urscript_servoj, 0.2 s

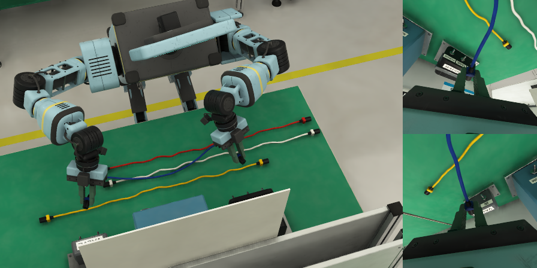R joints -7 131 60 87 92 -82 59, 648 -389 140, 42 -21 -88, 45 89 0, 18. L joints 161 13 -97 72 -89 96 -99, 653 95 176, 42 20 -88, -43 90 1, 18. Torso joints 192. Base. Camera 1550 -324 1712, -54 18 -82, 29 96 1
servoj([-0.1275, 2.2894, 1.0549, 1.5197, 1.6139, -1.4270, 1.0383]) # right
rq_move(214) # right
servoj([2.8103, 0.2281, -1.6950, 1.2575, -1.5550, 1.6801, -1.7309]) # left
rq_move(214) # left
set_torso([0.192])
set_base([0.000, 0.000, 0.0000])

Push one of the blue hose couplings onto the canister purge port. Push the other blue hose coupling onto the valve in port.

servoj([-0.1637, 2.2484, 1.0581, 1.5756, 1.6078, -1.3435, 0.9312]) # right
rq_move(254) # right
servoj([2.7453, 0.2340, -1.6707, 1.3363, -1.6028, 1.6060, -1.7768]) # left
rq_move(255) # left
